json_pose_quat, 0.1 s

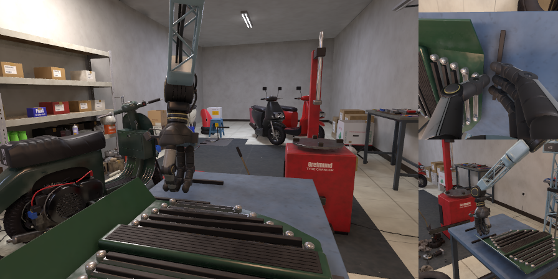R 721 -165 885, 3 26 -97, -12 -96 -26, 4, tips 0 -8 172, 30 12 178, 0 19 178, -30 12 178. Camera 524 501 1142, 14 -97 -18, -99 -13 -2
{"arm": {"position": [0.721, -0.165, 0.885], "rotation": [0.131, -0.990, 0.059, -0.006], "gripper": 0.004, "thumb": [0.000, -0.008, 0.172], "index": [0.030, 0.012, 0.178], "middle": [0.000, 0.019, 0.178], "ring": [-0.030, 0.012, 0.178]}}

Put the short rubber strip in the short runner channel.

{"arm": {"position": [0.733, -0.182, 0.872], "rotation": [0.129, -0.990, 0.060, -0.010], "thumb": [0.000, -0.009, 0.172], "middle": [0.000, 0.018, 0.178]}}
